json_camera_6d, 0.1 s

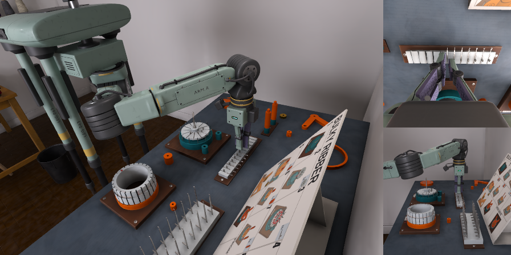R 158 51 720, 11 83 56, -59 50 -63, 6. Base. Camera 516, -11 -82 -55
{"arm": {"position": [0.158, 0.051, 0.720], "rotation": [0.797, 0.263, -0.544, -0.595, 0.500, -0.630], "gripper": 0.006}, "base": [0.000, 0.000, 0.000]}

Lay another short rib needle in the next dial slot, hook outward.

{"arm": {"position": [0.163, 0.065, 0.726], "rotation": [0.791, 0.262, -0.554, -0.602, 0.499, -0.623], "gripper": 0.008}, "base": [0.000, 0.000, 0.000]}
